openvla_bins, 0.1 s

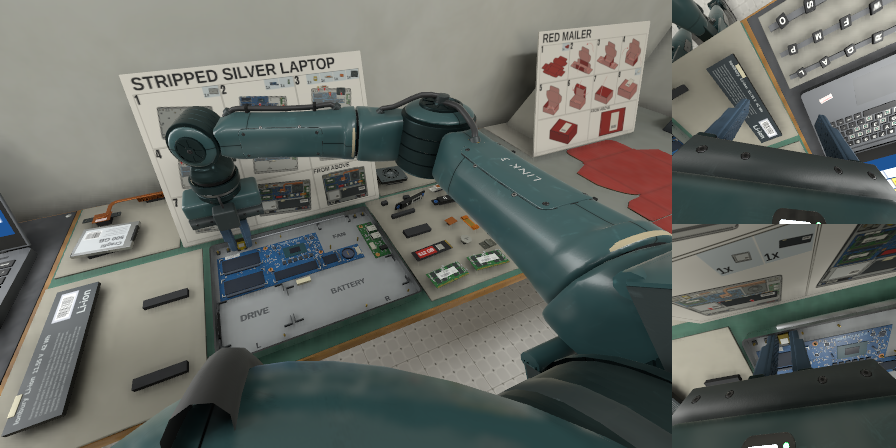R -178 33 494, 0 70 72, 94 -25 24, 17. L -462 122 290, 0 70 71, -95 -21 21, 92. Base. Head -20 46. Camera 403, 0 -70 -72

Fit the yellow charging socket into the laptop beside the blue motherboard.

128 127 127 128 128 128 64 128 128 128 128 128 128 214 128 128 128 128 128
